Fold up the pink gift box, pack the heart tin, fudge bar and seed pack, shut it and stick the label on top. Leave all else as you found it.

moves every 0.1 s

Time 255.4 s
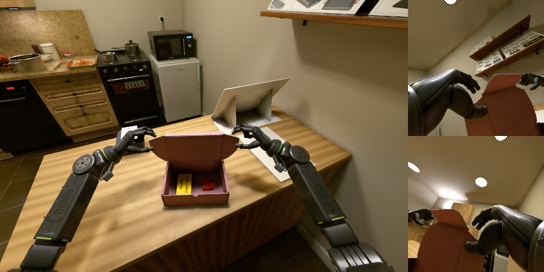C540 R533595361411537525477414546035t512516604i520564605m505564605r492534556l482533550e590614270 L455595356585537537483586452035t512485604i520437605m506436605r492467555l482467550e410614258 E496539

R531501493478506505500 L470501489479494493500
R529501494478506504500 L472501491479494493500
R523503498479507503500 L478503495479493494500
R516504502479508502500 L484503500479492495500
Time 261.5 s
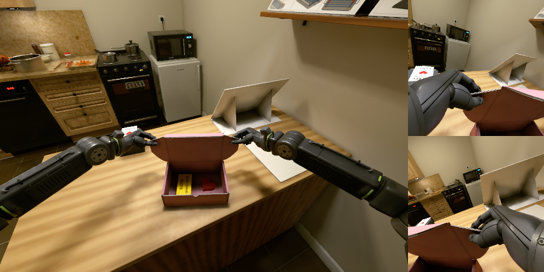C540 R531602367416553511513500599000t512533604i519543604m502543605r492533553l483533548e612581279 L456602364583553518521500402000t513466604i520456605m507455606r492466553l483467547e389581266 E496539

Rr500500498 Lr500500498
Rr500500498l500500498 Lr500500498l500500498
hold
Rr500500498l500500498 Lr499500498l500499498
hold
L499499499
Rr500501498l500501499 L499498499r500499499l500499499
hold
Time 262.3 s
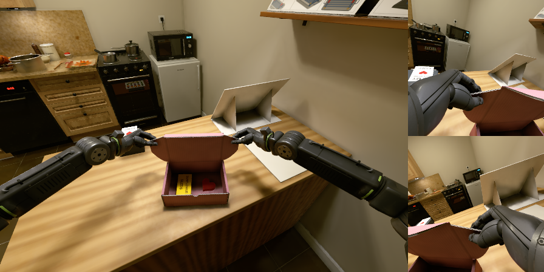C540 R531603367416553511513500599000t512533604i519543605m504544606r492534548l482534544e611581279 L456602364583553518521500402000t513466604i520456605m505455606r492466549l482466544e389581266 E496539

hold
R500501493500507500500 L500499493499493500500
R499501488500514500500 L501500488499486500500r500499499l500499499
R499501484500520500500m500487492r499501499l500501499 L502500484500480500500
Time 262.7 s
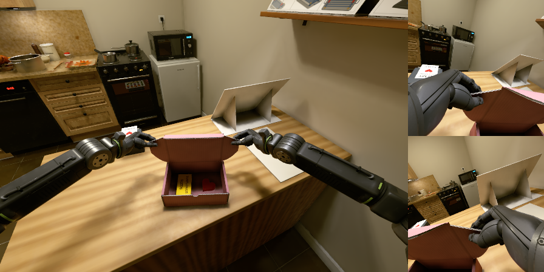C540 R531603365418553519522500597000t512533604i519543605m504544606r492534548l482534543e612583278 L456602362580554526531499405000t512466604i520457604m505455606r492465548l482465543e388582265 E496539

R498501483500522500500 L503500484501479500500
R497501484500522500500 L505500484501478500500
R495501483500522501500e489525495 L507501484500478499500
R493501482500522501500e485524499 L508501482500478499500m499515491r500499499
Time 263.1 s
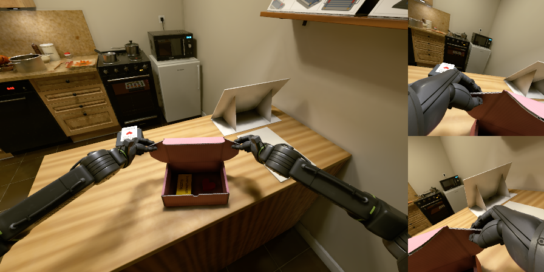C540 R531603360426554540547500588000t511533604i519542604m506545606r491535547l482535543e610591274 L457603357571554546555500416000t511465604i520457604m505454606r492465547l482465542e390590260 E496539

R492501481501521501500i498494497m498484491r500501500e482524501 L510501482500479499500
R489501482501516501500 L513501483501485499500
R486502484500509501500t505518492 L515502486500491499500t506481492m499517490
R484502486500505500500 L517503488500496500500
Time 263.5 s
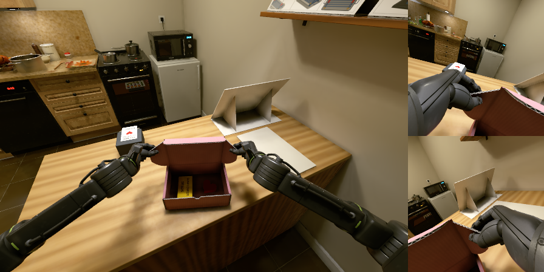C539 R528603355434553553562500578000t513533604i518544605m505543605r491536547l482535543e605598274 L460603352561553559569500428000t512465604i521456605m505454606r492464547l482465542e394597260 E496539

R485503486500503500500t503518492i499491496 L518504488499497500500e510508505
R484505485500503500500 L519505486500498500500m498514492
R484508483499503501500m499487493 L519507485499497500500
R481510482499502501500 L520509484499497500500t503478490i497510496m498512494
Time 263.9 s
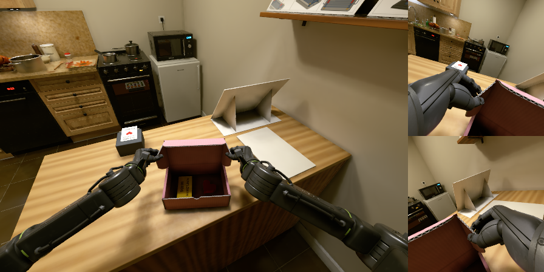C539 R525605351437553558567499574001t515532604i520547605m505545606r491536547l482535543e601602275 L463604348558553562573501432000t514467605i521454605m506455605r492464547l482465542e397600260 E496539

R480511481499502501500t501521491m499487493 L521511484499498500500
R482513481 L519513484
R485516482 L516516484
R489519483e500506493 L514518485498504499500
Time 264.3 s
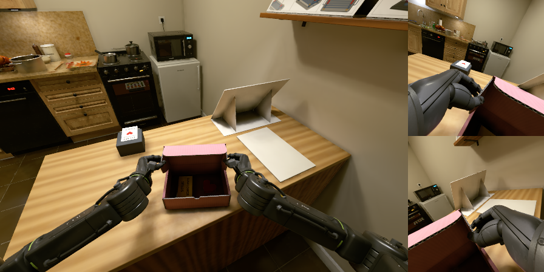C539 R522608345440552561571498571005t517534603i520554607m505550608r491536547l482535543e598607274 L466607343555552566576502435004t516466604i522449607m507450608r492464547l482465542e400605260 E496539

R490520484 L512520486
R491520485 L512521487
R491520485 L511522487
R492520486 L510522488e498503492
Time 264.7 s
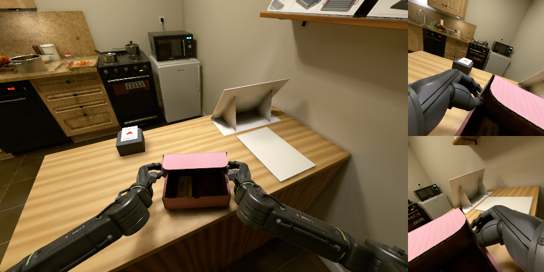C539 R522613340440552561571498571007t517533604i521556608m505550608r491536547l482535543e599609270 L467612338555551566576502435006t515467604i522447607m508449608r492464547l482465542e400607255 E496539

R493522487 L509523489e498502492
R493521488 L508522490e498501492
R494521489 L507522490
R494520489 L507523490
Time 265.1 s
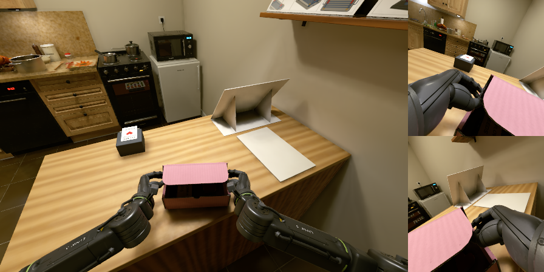C539 R522619336440552561571498571007t516533604i521556608m505550608r491536547l482535543e599610265 L468618334555551566576502435008t515469605i523446608m508449608r492464547l482465542e399609251 E496539

R495519490 L506522491
R495514492e501504491 L506516493
Re501502494
hold
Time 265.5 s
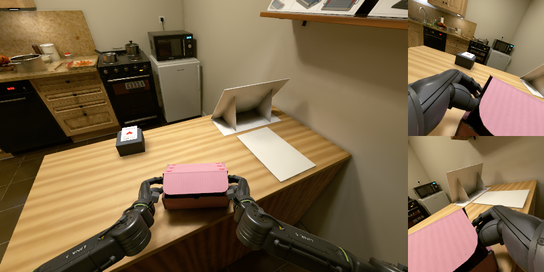C539 R522623334440552561570499571008t516532604i521557608m505549608r491536547l482535543e599612262 L468622332555552566576502435009t515469605i523446608m508449608r492464547l482465542e399610248 E496539

hold
hold
Rt499516493i497483495m500488494 Lt500481493i496515496m497514494
Rt500506498i499494499m500496498 Lt500493498i498505499m499505498
Rt500499500i500501500m500501500 Lt500501500i500499500m500499500
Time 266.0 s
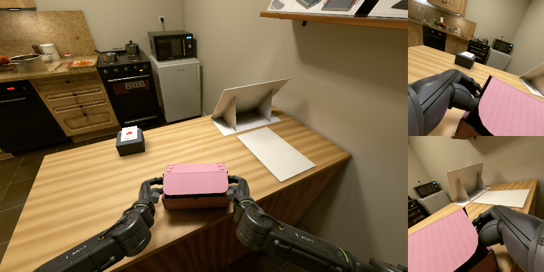C539 R521623334439552560570499572009t517531604i521557608m505549608r491536547l482535543e599612261 L469622331555552565576501434010t515470605i523444608m507449608r492464547l482465542e399610247 E496539

Ri500501500 Lt500501500
Rt499498500i500501500m500502500 Lt500502500i500499500m501498500
Rt499498500i499501500m499503500 Lt500502499i500499499m500497499
Rt499494500i499503499m499507499r500499501l500499501 L502502500t499505500i499497499m500494499r500501501l500501501
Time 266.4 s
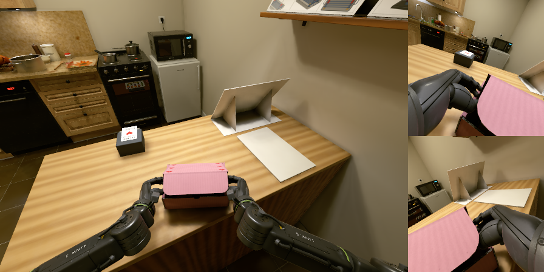C539 R521623334438553558568500573015t516529605i521561608m504552608r491536547l482535543e600612262 L469622331557552564574500433016t515472605i523441608m508446607r492464547l482465542e399610248 E496539

Rt498494500i499499498m500506499r500498503 Lt498506500i498499498m499496499l501502502
Rt497496500i499495497m501503498r500499505l500498504 Lt498503500i497503498m498499499r500500504l500501503
Rt497499500i499492497m501500499l500499503 Li497506497m498501498r500501504l501502504
Ri499491497m501499499r500500502l501499505 Li498507498m499502499r500501506l500501505
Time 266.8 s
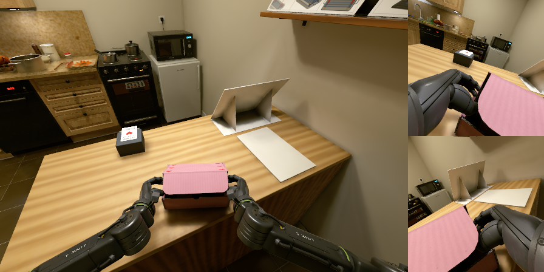C540 R520624334438553558568500573021t513524605i520559605m505556606r491534552l481533546e600612261 L469623331557553563574500433021t513476605i520441605m506444606r492465551l482467546e399609248 E496539

Ri499491497r500500502 Li498508498
Ri499492498m500499500l501500503 Li499507499m500501500r500500504
Ri500493499m500499500r500500502 Li499507499r500500502l500500501
Rr500500502l500500501 Li500506499
